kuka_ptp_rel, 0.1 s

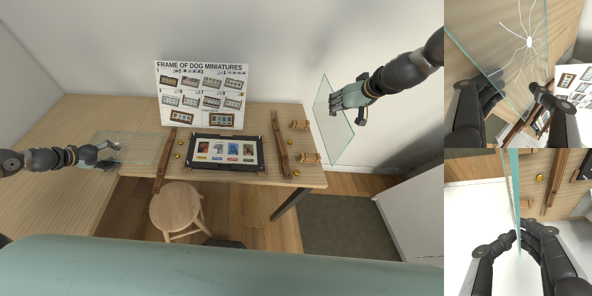R joints 114 65 -108 106 -68 -9 40, 620 -372 241, 50 -1 -87, 1 100 0, 0, tips 0 -9 143, 23 4 146, 0 5 146, -23 7 146. L joints 71 95 -106 102 -17 12 -112, 486 494 43, 59 -33 -74, 64 -36 67, 41, tips 0 28 145, 23 -34 147, 0 -30 147, -23 -30 147. Torso joints 709. Base. Head 4 54. Camera 127 6 646, 58 4 -82, 7 -100 0

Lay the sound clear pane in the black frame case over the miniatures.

L: PTP_REL {A1 0.33, A2 -0.80, A3 0.99, A4 -0.19, A5 -3.63, A6 -0.97, A7 0.52}
L: GRIP(40.8)
L: SET_middle({middle_x 0.0, middle_y 0.9, middle_z 0.1})
